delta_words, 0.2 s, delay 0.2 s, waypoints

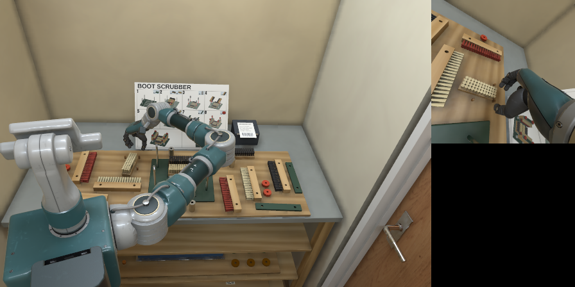R -266 895 1023, 0 100 0, -95 0 32, 42, tips 15 19 125, 24 75 125, 6 76 125, -10 40 66, -21 39 60. Base. Camera 996, 5 64 77, 100 -7 0

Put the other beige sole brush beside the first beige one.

R left 22 down 6 near 29 ccw 9 open 1t500500500m500499500r500500500l500500499 B500500500
